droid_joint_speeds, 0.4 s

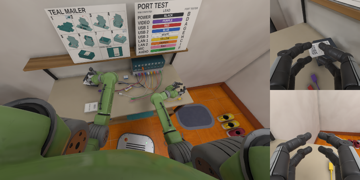R joints -19 -47 85 47 75 84 -17, 524 -292 150, 60 -78 -18, -80 -59 -9, 13, tips 18 -15 147, 18 14 146, -18 15 147, -18 -15 146. L joints 0 -36 76 69 93 98 -56, 495 405 187, 31 83 -47, 94 -35 0, 13, tips 18 15 146, 18 -14 147, -18 -14 147, -18 15 147. Torso joints 698. Base. Camera 100 9 729, 52 7 -85, 13 -99 0

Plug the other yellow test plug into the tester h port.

[0.10, 0.08, -0.01, -0.06, 0.21, 0.38, -0.37, 0.90, 0.000, 0.000, 0.000, 0.000, 0.000, 0.000, 0.000, 0.000, 0.000, 0.000, 0.000, 0.000, 0.00, -0.02, 0.04, -0.03, 0.00, -0.01, 0.01, 0.90, 0.000, 0.000, 0.000, 0.000, 0.000, 0.000, 0.000, 0.000, 0.000, 0.000, 0.000, 0.000, -0.001, 0.000, 0.000, 0.000]
